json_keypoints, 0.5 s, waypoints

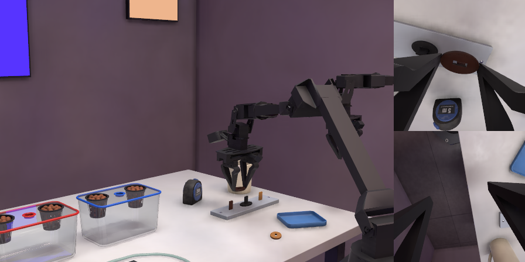R 353 -48 163, -5 -1 -100, 7 100 -1, 66. L 549 198 85, 6 -1 -100, 13 99 0, 43. Camera -175 1280 446, 62 -77 -16, -78 -63 1
{"right": {"points": [358.7, -46.5, 282.6, 350.0, -90.6, 163.3, 356.2, -4.8, 162.2]}, "left": {"points": [541.9, 198.3, 204.3, 553.1, 229.1, 84.6, 544.6, 166.2, 84.4]}}

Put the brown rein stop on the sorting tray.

{"right": {"points": [358.7, -46.3, 282.8, 350.0, -90.4, 163.6, 356.2, -4.7, 162.4]}, "left": {"points": [414.1, 151.4, 200.1, 426.5, 177.8, 80.7, 419.3, 124.9, 80.1]}}
